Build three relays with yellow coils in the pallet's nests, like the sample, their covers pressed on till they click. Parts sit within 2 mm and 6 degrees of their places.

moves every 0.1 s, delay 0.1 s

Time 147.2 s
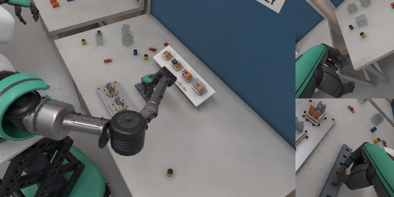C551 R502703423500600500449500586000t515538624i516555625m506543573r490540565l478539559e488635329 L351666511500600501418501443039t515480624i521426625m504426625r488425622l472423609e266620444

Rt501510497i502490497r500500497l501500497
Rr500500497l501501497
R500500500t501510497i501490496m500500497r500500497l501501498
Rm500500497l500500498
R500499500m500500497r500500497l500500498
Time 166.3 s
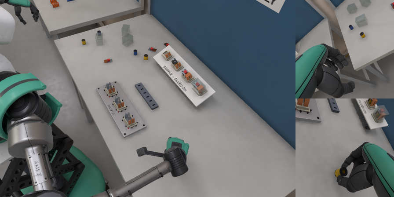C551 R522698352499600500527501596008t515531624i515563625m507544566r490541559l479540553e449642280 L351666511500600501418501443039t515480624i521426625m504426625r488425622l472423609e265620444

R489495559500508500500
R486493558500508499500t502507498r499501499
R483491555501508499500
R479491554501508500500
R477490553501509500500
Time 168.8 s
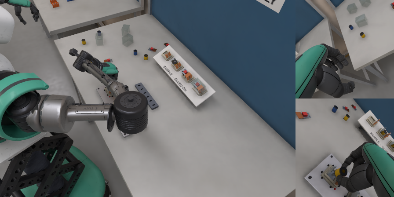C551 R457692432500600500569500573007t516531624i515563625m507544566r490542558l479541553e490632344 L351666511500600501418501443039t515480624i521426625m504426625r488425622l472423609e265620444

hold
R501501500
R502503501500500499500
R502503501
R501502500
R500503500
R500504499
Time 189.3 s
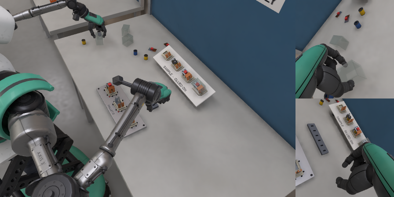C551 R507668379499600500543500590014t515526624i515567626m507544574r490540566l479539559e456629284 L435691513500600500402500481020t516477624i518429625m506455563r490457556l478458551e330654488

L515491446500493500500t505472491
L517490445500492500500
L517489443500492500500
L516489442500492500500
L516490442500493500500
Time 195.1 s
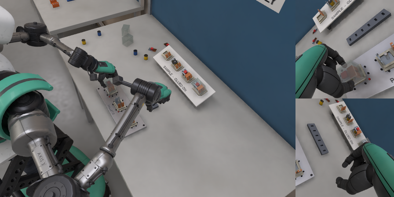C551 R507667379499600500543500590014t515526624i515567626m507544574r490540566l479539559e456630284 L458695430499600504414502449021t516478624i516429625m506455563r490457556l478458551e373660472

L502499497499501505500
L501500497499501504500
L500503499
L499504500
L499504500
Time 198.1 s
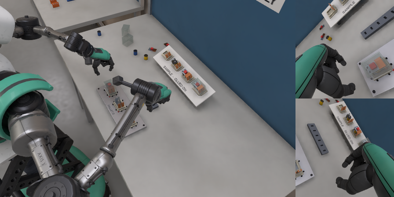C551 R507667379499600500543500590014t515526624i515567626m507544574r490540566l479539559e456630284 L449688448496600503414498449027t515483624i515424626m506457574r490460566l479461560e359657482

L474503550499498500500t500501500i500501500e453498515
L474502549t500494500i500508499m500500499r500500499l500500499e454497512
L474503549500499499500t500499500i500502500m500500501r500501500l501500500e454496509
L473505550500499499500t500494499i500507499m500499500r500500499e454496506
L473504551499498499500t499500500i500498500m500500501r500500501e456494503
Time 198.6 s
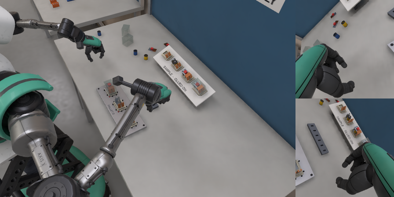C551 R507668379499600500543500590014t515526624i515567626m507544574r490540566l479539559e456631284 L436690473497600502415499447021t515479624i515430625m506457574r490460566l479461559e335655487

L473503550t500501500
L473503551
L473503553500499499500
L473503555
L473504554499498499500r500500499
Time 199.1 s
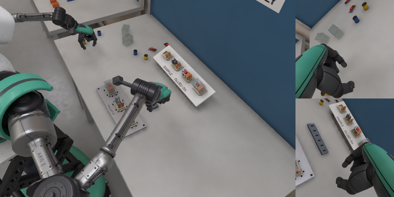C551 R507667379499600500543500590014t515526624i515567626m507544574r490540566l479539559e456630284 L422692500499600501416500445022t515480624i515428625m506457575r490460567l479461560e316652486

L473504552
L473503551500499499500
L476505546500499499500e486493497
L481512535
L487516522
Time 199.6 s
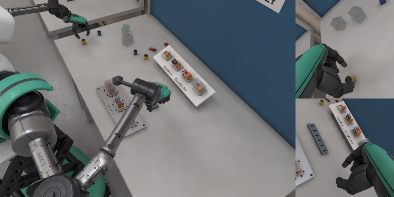C551 R507667379499600500543500590014t515526624i515567626m507544574r490540566l479539559e456630284 L410695524500600500417500444022t515480624i515428625m506457575r490460566l479461560e308649485

L494516510
L498511503
hold
hold
hold
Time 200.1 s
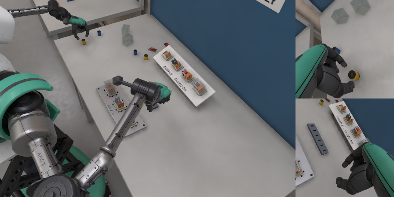C551 R507667379499600500543500590014t515526624i515567626m507544574r490540566l479539559e456630284 L408700526500600500417500444022t515480624i515428625m506457575r490460566l479461560e307650484

L501507499
L502514498
L501518498
L500515499
L499509500
hold
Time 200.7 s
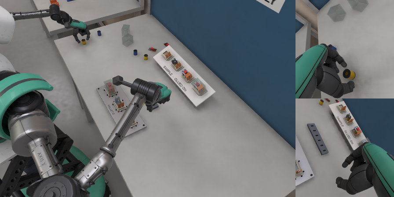C551 R507667379499600500543500590014t515526624i515567626m507544574r490540566l479539559e456630284 L408706526500600500417500444022t515480624i515428625m506457575r490460566l479461560e308653484

L500500500
Lt500498500i500502500
Lt500492500i500507500
Lt500489500i500511500
Lt500490500i500510500
Lt500497499i500503499m500500499l500500499
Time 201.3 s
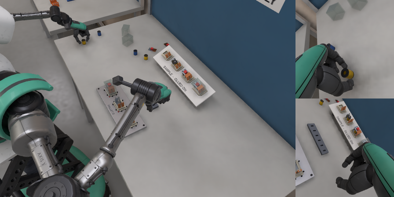C551 R507667379499600500543500590014t515526624i515567626m507544574r490540566l479539559e456630284 L408707526500600500417500444010t515471624i515436625m506457575r490460566l479461560e308653484

Lt500496498i501505498m500500497r500500497l500500498
L500499500l500500497
L499493500t500494499i500505499m500500497r500500497
L499485500i500505499m500500497r500500497l501500497
L499474501m500500497r500500497
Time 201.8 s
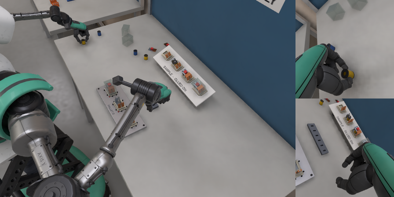C551 R507667379499600500543500590014t515526624i515567626m507544574r490540566l479539559e456630284 L408704526500600500417500444008t515470624i515437625m507456571r490460562l479461556e308652484

L500466501m500500497r500500497l500499498
L501460500m500500497r500499498
L500459499
L500458500500499500500t501495499m500499498l500499499
L500458500r499499499e502487503
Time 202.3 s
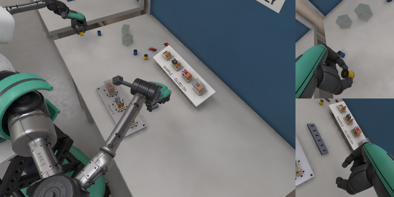C551 R507667379499600500543500590014t515526624i515567626m507544574r490540566l479539559e456630284 L408687526500600500417500444008t515470624i515437625m507456567r491459559l479460554e308647485

L501464500e503488503
L500472500
L500484500
hold
hold
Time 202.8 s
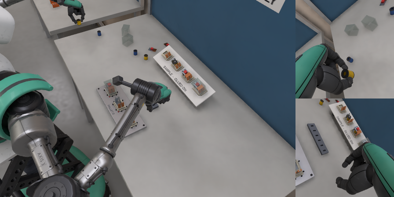C551 R507667379499600500543500590014t515526624i515567626m507544574r490540566l479539559e456630284 L408673526500600500418500443008t515470624i515437625m507455566r490459559l478459553e309644486

hold
B501500497
B502501489
B505502476
B508503462
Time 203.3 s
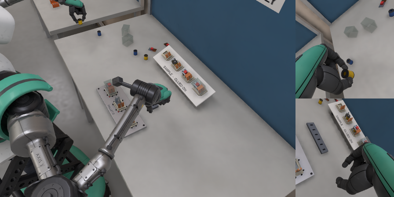C551 R507667375499600500545500589014t515526624i515567626m507544574r490540566l479539559e454630282 L413673525500600500416500446008t515470624i515437625m507455566r490459559l478459553e313644489

B511504450
B513505440
B515506432
B516506425
B517506420
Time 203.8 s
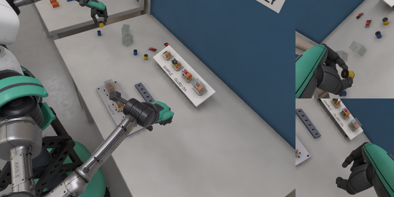C551 R507667352499600500563500577014t515526624i515567626m507544574r490540566l479539559e435630272 L448673519500600500406500465008t515470624i515437625m507455566r490459559l478459553e342644504

B518506417
B518506418
B517506421
B516506426
B514505432
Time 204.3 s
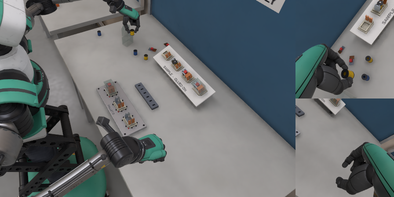C551 R500668323499600501582500557014t515526624i515567626m507544574r490540566l479539559e408630266 L489673499500600500400500492008t515470624i515437625m507455566r490459559l478459553e383644515

B512504442
B510504453
B508503466
B505502479
hold
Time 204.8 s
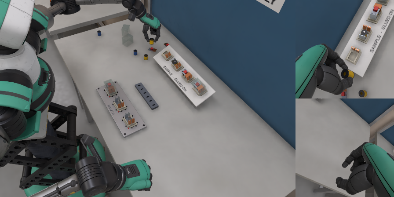C551 R493668308500600501590500544014t515526624i515567626m507544574r490540566l479539559e393630265 L508673484500600500400500507008t515470624i515437625m507455566r490459559l478459553e406644515

hold
hold
hold
hold
L493503488500498500500
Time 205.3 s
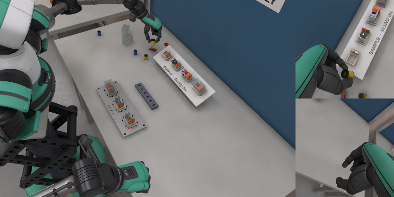C551 R493667308500600501590500544014t515526624i515567626m507544574r490540566l479539559e393630265 L509673484500600500400500507008t515470624i515437625m507455566r490459559l478459553e406644515

L485505475500497500500
L479507461501495500500
L478508456501494501500
L475508451501494501500
L474506452501494501500
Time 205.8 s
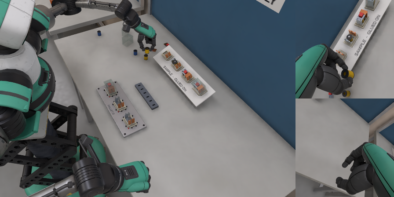C551 R493667308500600501590500544014t515526624i515567626m507544574r490540566l479539559e393630265 L499677466500600501400500499008t515470624i515437625m507455566r490459559l478459553e406645515

L473506450501494500500
L474507450501494500500
L474509449501494501500e526506487
L475509450501494501500e530508482
L475509451501494501500e533510477
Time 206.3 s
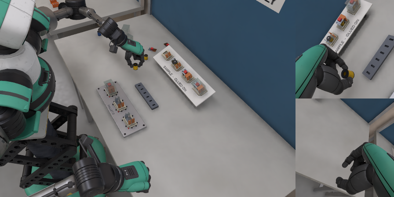C551 R493667308500600500590500544014t515526624i515567626m507544574r490540566l479539559e393630265 L484681438500600503401500487008t515470624i515437625m507455566r490459559l478459553e417649509

L475509451500494501500e535513472
L476508451501494501500e538512467
L477508451501494500500e538510462
L477508452501495500500e537498461
L478510458501496500500e533486465
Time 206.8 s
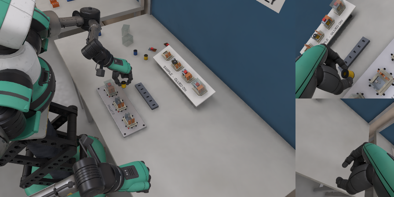C551 R493667308500600500590500544014t515526624i515567626m507544574r490540566l479539559e393630265 L472686414499600504403500477008t515470624i515437625m507455566r490459559l478459553e435653492

L486513474501497501500e522481478
L494516491e508487493
L500515501e500495502
L500512502e498500503
L500506501
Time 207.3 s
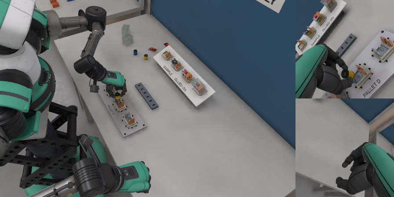C551 R493667308500600500590500544014t515526624i515567626m507544574r490540566l479539559e393630265 L470692410498600505403499475008t515470624i515437625m507455566r490459559l478459553e441648487

hold
hold
hold
hold
L500500499501500500500
L500501498502500499500e505493494
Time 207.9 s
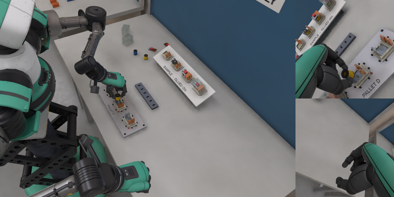C551 R493667308500600501590500544014t515526624i515567626m507544574r490540566l479539559e393630265 L470693409498600506403500475008t515470624i515437625m507455566r490459559l478459553e441648487

L500501497502500499500e506489494
L500501498e504490496
L501502499e502495498
L501503500
L500504500
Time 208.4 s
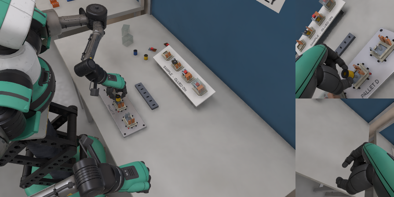C551 R493667308500600501590500544014t515526624i515567626m507544574r490540566l479539559e393630265 L470694409499600507403501475008t515470624i515437625m507455566r490459559l478459553e443645485

L499505500
L499507500
L500508501t500494499r500499499
L500510501
L500511501
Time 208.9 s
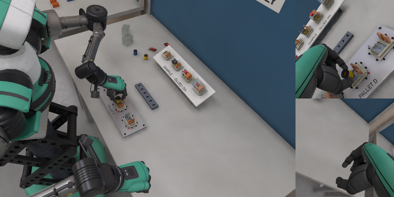C551 R493667308500600501590500544014t515526624i515567626m507544574r490540566l479539559e393630265 L470698409499600507403501475008t515470624i515437625m507455566r490458558l478459553e442647485

L500510500
L500509500
L500506499
hold
hold
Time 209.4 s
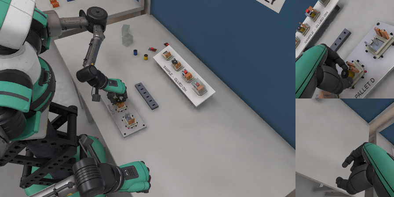C551 R493667308500600501590500544014t515526624i515567626m507544574r490540566l479539559e393630265 L470702409499600507403501475008t515469624i515437625m507455566r490458558l478459553e442649485

hold
Lt500497499i500503499
L500500501t500501500i500501500
Li500499500
Lt500502500i500498500
Lt500502500i500497500
Lt500503500i500497500
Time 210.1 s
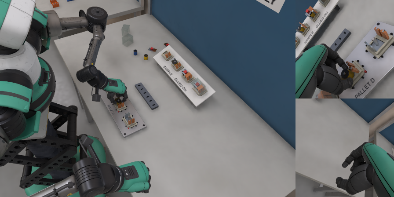C551 R493667308500600501590500544014t515526624i515567626m507544574r490540566l479539559e393630265 L470702409499600507403501475012t515472624i515434625m507455566r490458558l478459553e442649485

Lt500505500i500495500m500500502r500501502l500500502
Lr500501505
Lm500502505r500500504
Lm500500505r500500503l500500502
Li500499500m500500505r500500502
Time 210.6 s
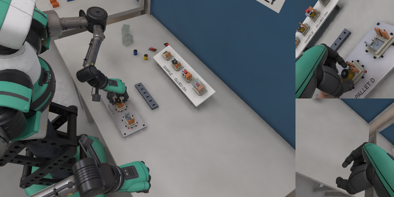C551 R493667308500600501590500544014t515526624i515567626m507544574r490540566l479539559e393630265 L470702409499600507403501475018t515477624i515430625m507457571r490459562l478459555e442649485

Lr500500502l500500502
L499492500r500500502
L499480500m499500501l500500501
L502471507500498500500r500501501l500500501
L507470520500495500500r500501501e493483514
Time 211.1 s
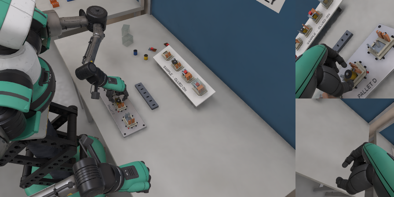C551 R493667308500600501590500544014t515526624i515567626m507544574r490540566l479539559e393630265 L470695410499600507403501474019t515477624i515429625m506456574r490459565l478459558e442646486

L512476535500491500500t501499500l501501502e485484525
L514485546499489499500t501495499i500504499m500500499r500500499l501501500e476489532
L516494551499487499500t500498500i499501500m500500501r500500501l501501501e472495533
L519500553499487499500t500498500i500501500m501500500r500500501e470498530
L519504552500487499500t500496500i500504500m500500498r500500498l500500499e472498525
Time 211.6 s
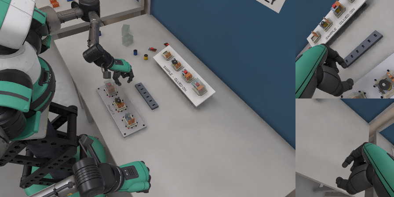C551 R493667308500600501590500544014t515526624i515567626m507544574r490540566l479539559e393630265 L478689432499600505410501456016t515474624i515430625m506456574r490460566l479461559e430641501

L518507550500487499500t500501500i500500501m500500501r500500499l500500501
L517507550500487499500t500496499i500504499m500500499r500500499l500500499
L518506553499487499500t500503500i500499500m500500502r500500501l500500501
L518505554499487499500m500500501r500500501
L519505553499487499500
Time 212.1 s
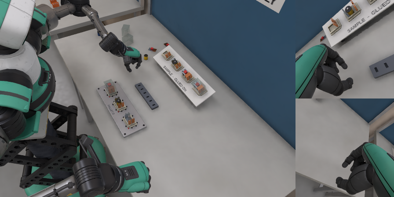C551 R493667308500600501590500544014t515526624i515567626m507544574r490540566l479539559e393630265 L487692458499600503422501437014t515474624i515432625m506457574r490460565l478461559e417642510

L519505551500487499500e486497508
L519505551500486499500e489496506
L519504551499486499500
L519503553499487499500
L519504553499487499500
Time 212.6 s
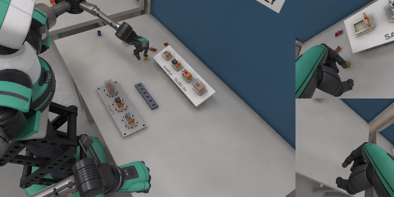C551 R493667308500600501590500544014t515526624i515567626m507544574r490540566l479539559e393630265 L497694484499600501439501421016t515475624i515431625m506457574r490460566l478461560e411641513

L518504552500487499500
L517506551500487499500
L517508551500487499500e507500497
L515511545499489499500
L512514533500492499500
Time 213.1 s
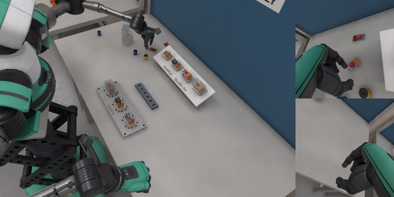C551 R493667308500600501590500544014t515526624i515567626m507544574r490540566l479539559e393630265 L506698510500600500458500409016t515475624i515431625m506457574r490460566l478461560e413641513

L507516519500495500500
L504514507
L502509501
L500505499
hold
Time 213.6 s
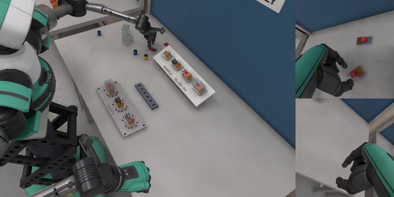C551 R493667308500600501590500544014t515526624i515567626m507544574r490540566l479539559e393630265 L508704515500600500462500408016t515475624i515431625m506457574r490460566l478461560e415644511

hold
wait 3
L501499500
hold
L501499499
hold
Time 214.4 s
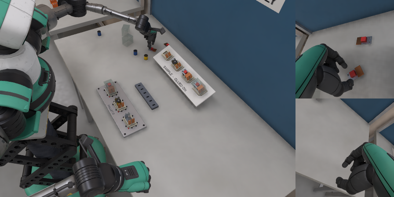C551 R493667308500600501590500544014t515526624i515567626m507544574r490540566l479539559e393630265 L508704515500600500462500408016t515475624i515431625m506457574r490460566l478461560e415644511

hold
hold
L502505500
L504510499
L503513499
L501511499
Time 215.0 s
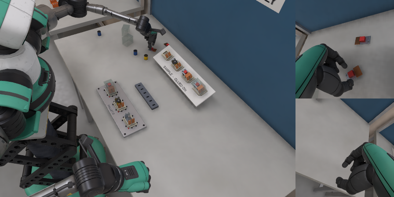C551 R493667308500600501590500544014t515526624i515567626m507544574r490540566l479539559e393630265 L509706515500600500462500408016t515475624i515431625m506457574r490460566l478461560e416645510

L500507500
hold
hold
Lt500499500i500502500
Lt500496500i500504500
L499499500
